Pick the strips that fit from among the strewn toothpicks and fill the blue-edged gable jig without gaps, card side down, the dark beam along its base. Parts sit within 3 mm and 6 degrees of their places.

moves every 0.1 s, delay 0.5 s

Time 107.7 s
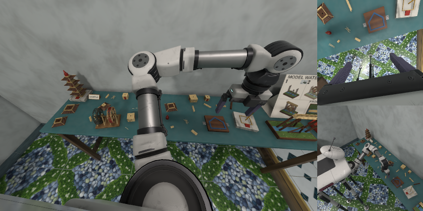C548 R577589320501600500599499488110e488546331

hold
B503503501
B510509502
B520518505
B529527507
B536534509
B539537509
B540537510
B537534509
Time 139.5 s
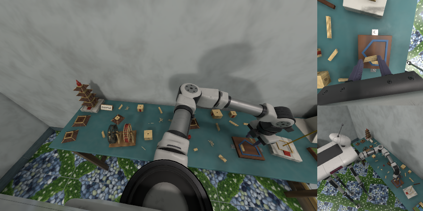C548 R632645310517598500503499400041e537580331

hold
hold
hold
hold
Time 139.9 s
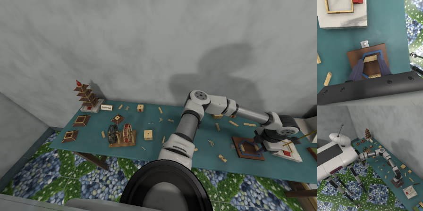C548 R638652307517598497487499401041e540584329

R500502500
R500503500500499500500
R500505500
R500506500
hold
R500502499
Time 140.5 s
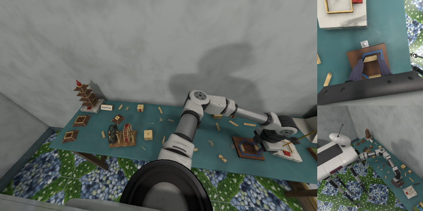C548 R637652307518598497487499401041e539584329

R501501499
hold
R501500500
R501500500
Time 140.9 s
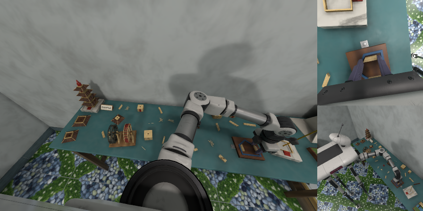C548 R637654307518598497488499401041e540585329

hold
hold
hold
R500500500500500500513
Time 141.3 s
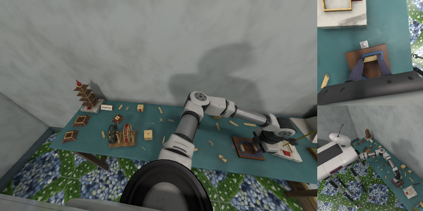C548 R638654307518598497488499401041e540585329

hold
hold
hold
hold
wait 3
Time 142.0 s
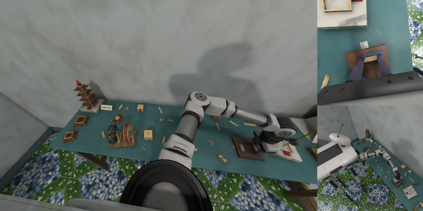C548 R638654307518598497488499401041e540585329

R499491500500493501510
R497481501500484502500
R487471502500474502500
R474468503500467502500
R457472505500465502500
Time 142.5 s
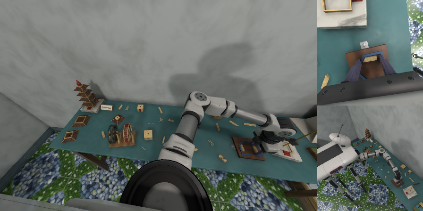C548 R638654307518598497488499401054e540585329

R444479507500466503500
R436485508499468503500
R434489508498470502500e444491512
R433491508498471502500e443492508
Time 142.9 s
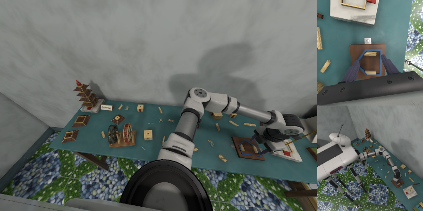C548 R632644307515599502522499402064e537578331

R433491508498471502500e441492504
R433490508498471502500e438492500
R433490508498471502500
R433490508498471502500
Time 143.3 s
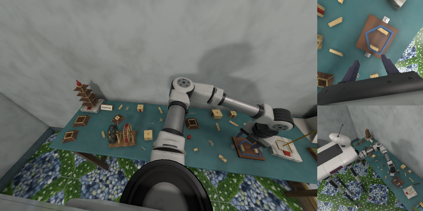C548 R607637310510599507564499423064e516571336

R434490508498471502500
R434490508497471501500
R434490508497471500500
R433491508498471500500
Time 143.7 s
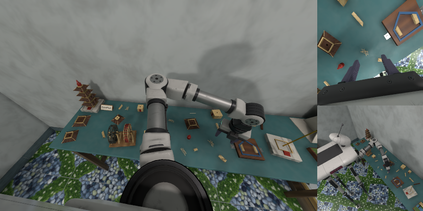C548 R579633313505600508590498457064e490568336

R433490508498471501500
R433490508497471501500e436500448
R434490508497471500500
R434491508498471499500
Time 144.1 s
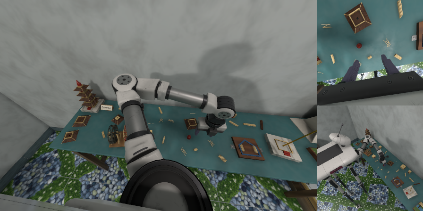C548 R551628317502600506600498499064e461564327

R434490508498471499500
R434490507498471499500
R434490508498471499500
R434491508498472499500
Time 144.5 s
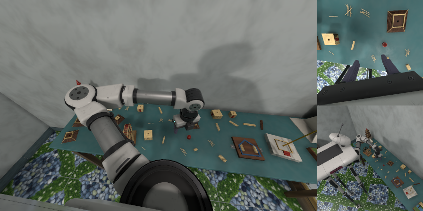C548 R523624320500600503592499540064e433564305

R434491508498472499500
R435490508499471499500
R435490508499471499500
R435490508500471499500
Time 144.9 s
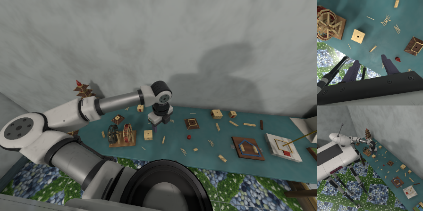C548 R495620324502600500566498575064e417565276

R434491508500471499500
R434490508500471499500
R435491508500471499500
R435491509500472499500
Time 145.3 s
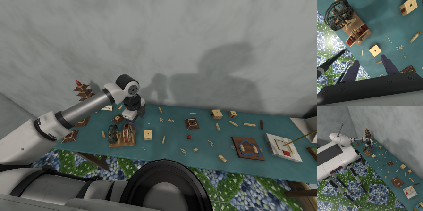C548 R467616327505600500530499595064e412565253

R435495509500472499500
R440511508500474500500
R450530506500478501500
R469549505501486501500
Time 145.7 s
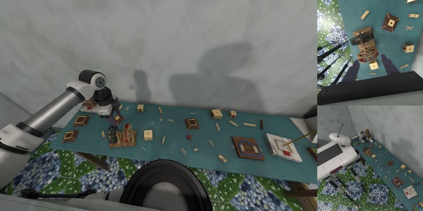C548 R438611330507600502487499599064e412564242

R486560503501494501500
R497562502
R501557501
R502543501500500500500
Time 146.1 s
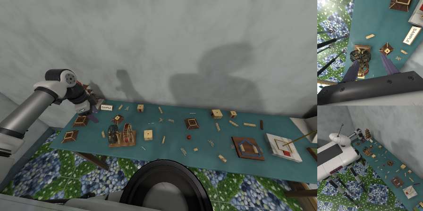C548 R413616332508600504451500587064e412566240

R501528501
R500514500
hold
R500501500
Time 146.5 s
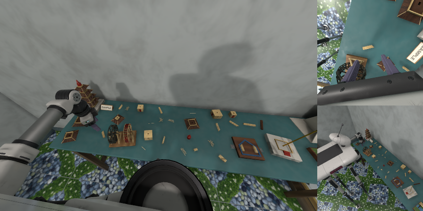C548 R409640333507600505447499585064e411578240

hold
hold
hold
hold
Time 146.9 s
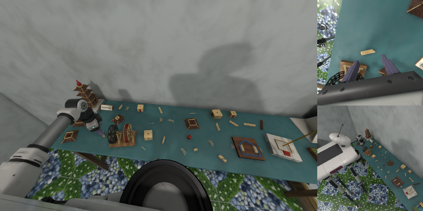C548 R409648333507600505446499584064e411582240

R500510497
R500520495500499500500
R500523496
R500520499
R500513500
R500505500
hold
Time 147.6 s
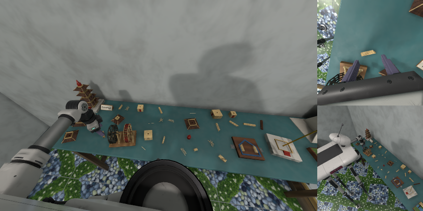C548 R410653332507600505446500584064e412584240

hold
R500501500e500503500
R500502500e501506498
R500504500e501506498
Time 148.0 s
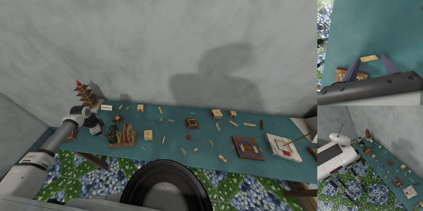C548 R410658332507600505446499584064e412587240

R500504500e500501501
R500505500
R500500500
hold
hold
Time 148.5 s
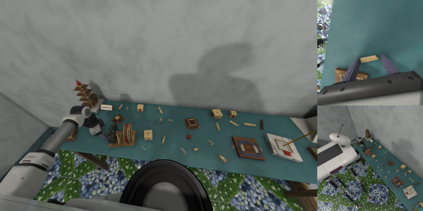C548 R410659332507600505446499584064e412589239

hold
hold
hold
R500499501
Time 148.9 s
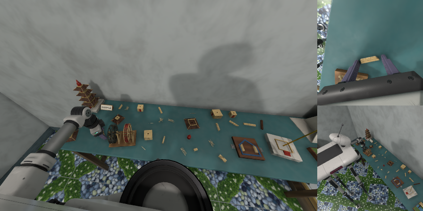C548 R410659332507600505446499584063e412588239

R500498501
R500498500
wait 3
R500500500500500500485
hold
hold
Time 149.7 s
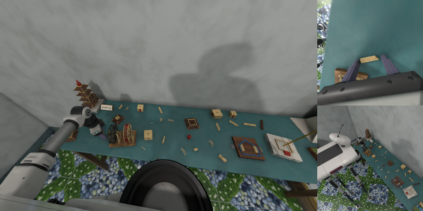C548 R410659332507600505446499584064e412588239

hold
hold
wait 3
R500488500
R500475500
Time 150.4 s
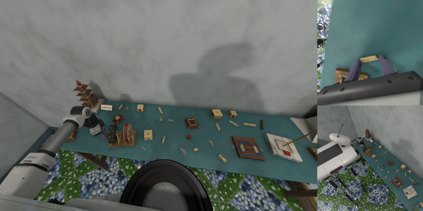C548 R410659332507600505446499584050e412588239

R499460500
R499449500
R500440500
R501437500
R506436500
R513440499500501500500e503472499
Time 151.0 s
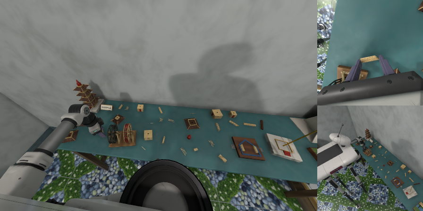C548 R410652332507600505446499584050e411583239

R532456496500503500500e502482499
R550474494500505500500e502487498
R560493494500506500500
R563505493500506500500
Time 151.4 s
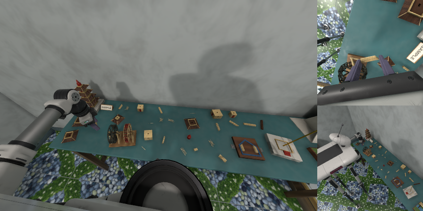C548 R410626332507600505446499584050e412569239

R565511493500506499500
R565512493499506499500
R566511493499506499500
R565511493500506499500
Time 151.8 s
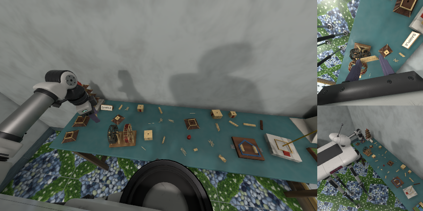C548 R426610330506600505450498587050e413563238

R565511493501506499500
R565511493500506499500
R565511494500506500500
R564511494500506500500
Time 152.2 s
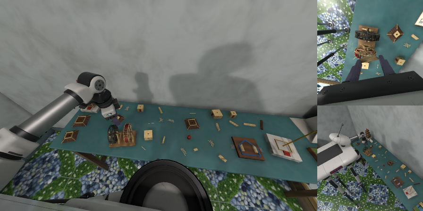C548 R453614327507600504458499591050e413562244

R564511493500506499500
R565511493500506499500
R565511493500506499500
R565510493500506499500
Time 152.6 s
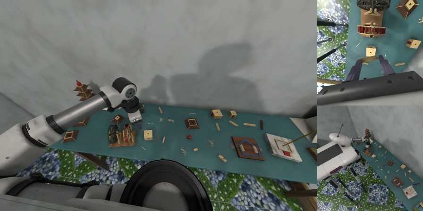C548 R480618324507600504466499594050e414560260

R565510493500506499500
R565510494500506499500
R564511494500506499500
R565510494500506499500
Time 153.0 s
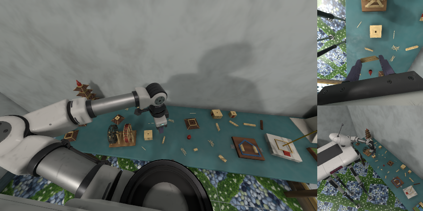C548 R508623322507600503474499597050e423556287

R565510493500505500500
R565510493501505500500
R565511494501506499500
R565511494500506499500
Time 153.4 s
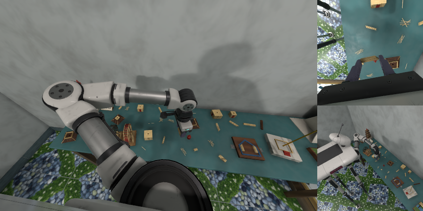C548 R535627319508600502483499599050e444555314

R564510494500506499500
R564510493500506499500
R565510494500506499500
R565511494500506500500
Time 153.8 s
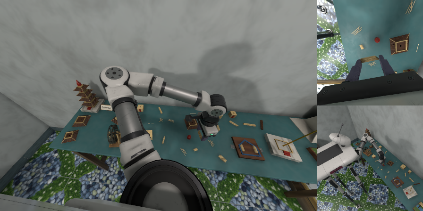C548 R562631316507600502491499600050e474556331

R565512494500506500500
R563515494501506499500
R554521495501505499500
R543527497500504499500
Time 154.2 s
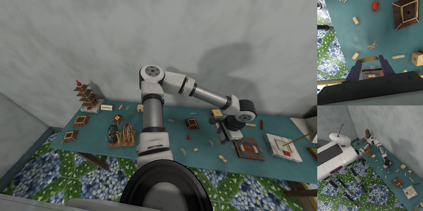C548 R590636313508600501500499600050e503561336

R526528499
R511524500500501499500
R503514501
hold
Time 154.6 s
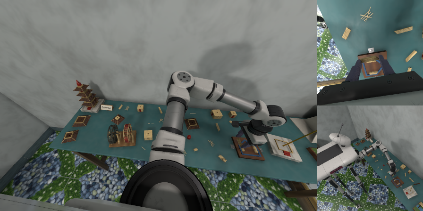C548 R616641310508600500508499600050e529567333

hold
hold
hold
hold
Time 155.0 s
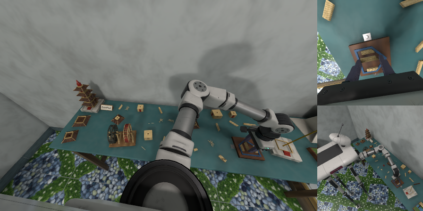C548 R626652309508600499511500599050e536573331

hold
R500502500
R500503500
R500505500
R500506500
R499505500
hold
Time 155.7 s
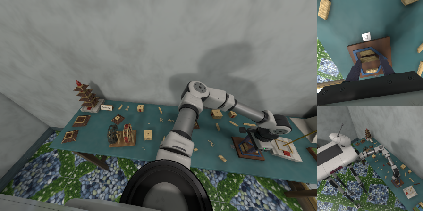C548 R626652309509600500511499599050e536574331

R499501500
R498501500
hold
hold
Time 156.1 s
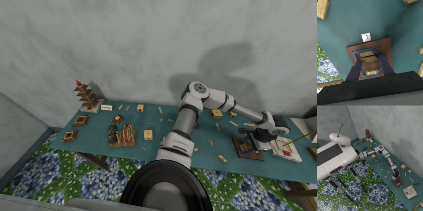C548 R626654309509600500511499599050e536575331

hold
R500500500500500500513
hold
hold
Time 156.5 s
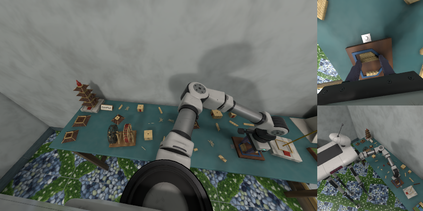C548 R625655309509600500511499599050e535575331

hold
hold
hold
hold
hold
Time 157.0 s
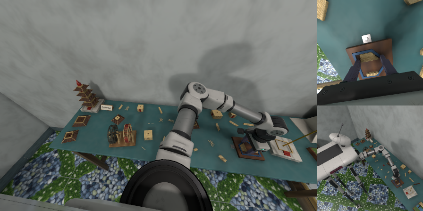C548 R625655309509600500511499599063e535575331

R498489501
R494477503500500501500
R481470508501501501500
R466471514e465484510
R451480521500501501500
R443491524499502501500
R439498525500502501500
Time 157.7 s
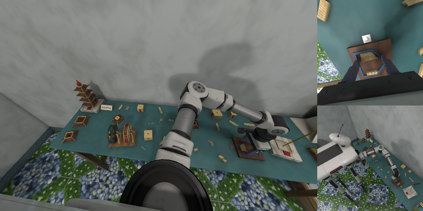C548 R624650310508600500511499599063e534572332

R439500525500502501500
R439501525
R439500525499502502500
R439500525
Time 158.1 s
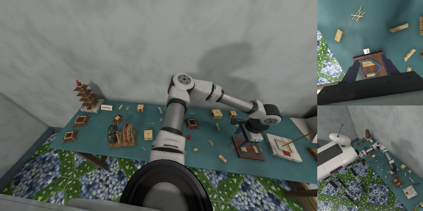C548 R606642317507600500513499599063e514566336

R439500525500502502500
R439501525
R440501525500502501500
R440500525
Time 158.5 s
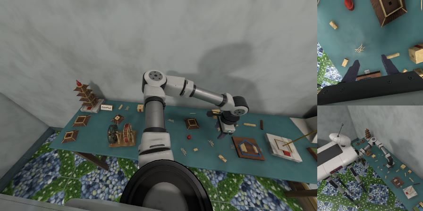C548 R580641328506600500516499599063e488564336

R439500525500501501500
R439500525500502502500
R440500525
R440500525500501501500
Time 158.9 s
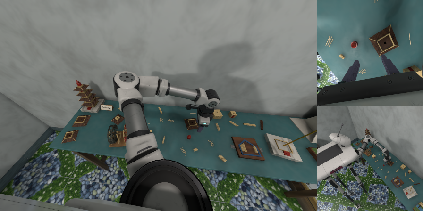C548 R554642339505600500518499598063e463562328

R440500525500502501500
R440500526
R440500526500501501500
R440500525500502501500
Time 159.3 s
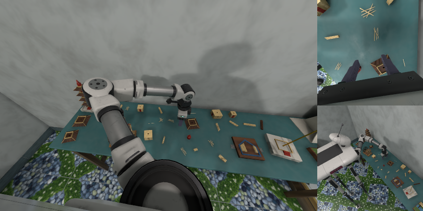C548 R528642349504600500521499598063e445561316

R440500525
R439501525501502501500
R439501525
R440500525500501502500
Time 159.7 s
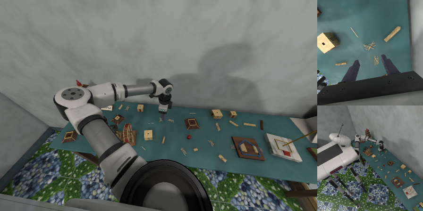C548 R502642360503600500523499597063e433562304

R440500525500502502500
R440500526
R439500526501501501500
R440500526501502501500
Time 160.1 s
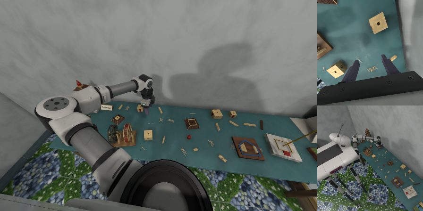C548 R476642371502600501526499597063e427564296

R441502525
R446505524500502500500
R453510521
R469514514
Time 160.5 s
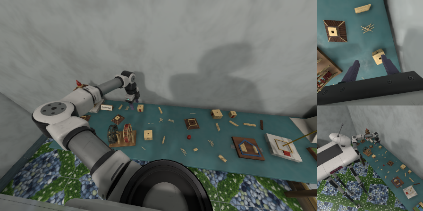C548 R450641381500600501528499596063e426567295

R484516508
R495511504
hold
hold
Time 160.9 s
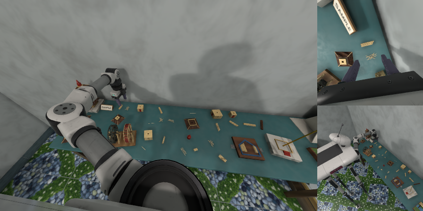C548 R426644391501600500530499595063e429573301

R500500500
hold
hold
hold
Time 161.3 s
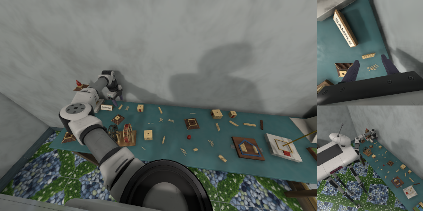C548 R422648393500600501530499595063e431576303

R500506499
R499512498
R498518497500499500500
R499519498
R500517498
R500513499
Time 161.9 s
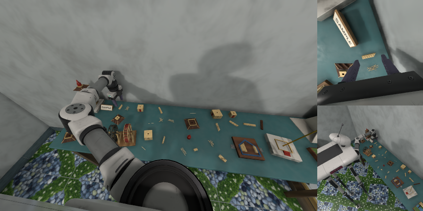C548 R422649393500600501530499595063e430576303

R500507500
hold
R500500500
hold
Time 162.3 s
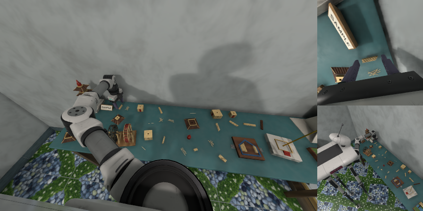C548 R422656392500600501529499596063e430580303

hold
R500502500
R500503500500499500500
R500504500
R500504500
R500504500
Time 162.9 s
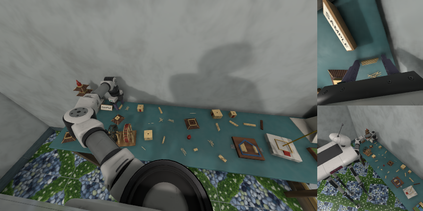C548 R422658392500600501529499596063e430581303

R500500500
hold
hold
hold
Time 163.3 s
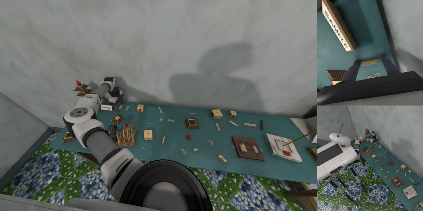C548 R422660392500600501529499596063e430582303

hold
hold
R500498500
R500497500
